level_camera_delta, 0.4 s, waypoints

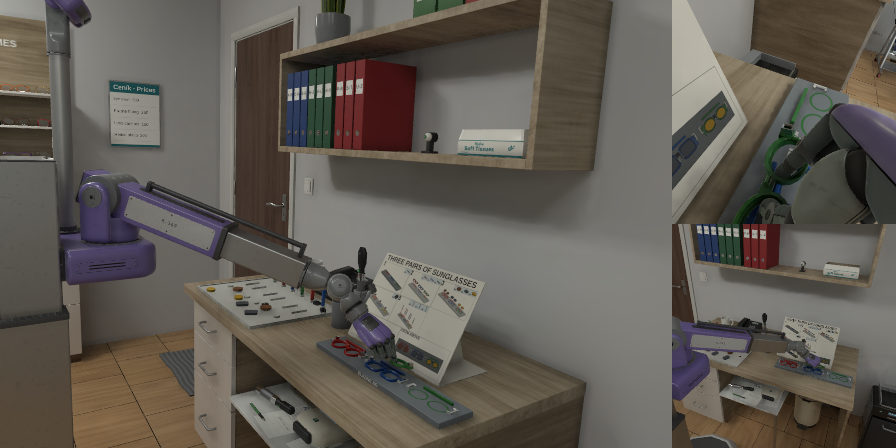R 167 558 1309, 36 90 23, 54 1 -84, 4, tips 15 30 122, 15 64 122, 7 33 70, -7 28 64, -17 31 56. Base. Camera 618, 1 15 99, 100 -4 0

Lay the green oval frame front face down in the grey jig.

R555502401499501500496t501509497i501491499m500500500r500500500l500500501 B500500500
